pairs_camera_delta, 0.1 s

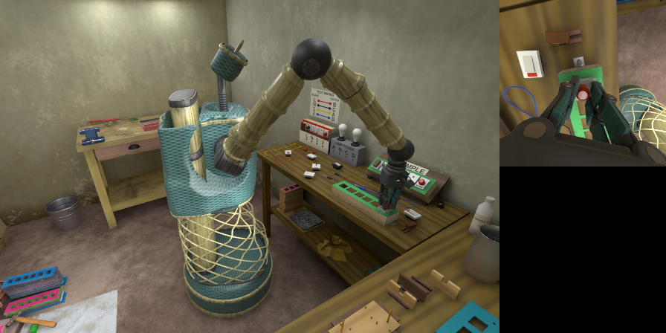R 554 144 1071, 3 89 46, -100 4 -2, 22. Base. Camera 1444, -4 -90 -44

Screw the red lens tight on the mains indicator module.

position x=+0 y=+0 z=+0 rotation rx=+0.2 ry=+8.1 rz=+4.3 grip=-6 | base forward=+0 left=+0 turn_left=+0.0
